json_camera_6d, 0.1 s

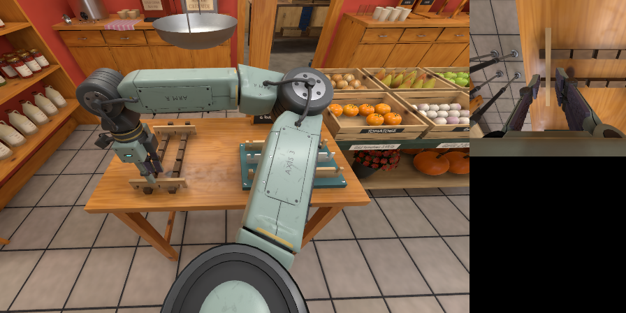R -238 47 506, 0 67 74, -3 -74 67, 28. Base. Head 0 48. Camera 495, 0 -67 -74
{"arm": {"position": [-0.238, 0.047, 0.506], "rotation": [-1.000, 0.021, -0.021, -0.029, -0.741, 0.671], "gripper": 0.028}, "base": [0.000, 0.000, 0.000], "head": [0.000, 0.839]}

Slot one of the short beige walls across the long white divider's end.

{"arm": {"position": [-0.238, 0.050, 0.509], "rotation": [-1.000, 0.020, -0.022, -0.029, -0.741, 0.671], "gripper": 0.028}, "base": [0.000, 0.000, 0.000], "head": [0.001, 0.838]}
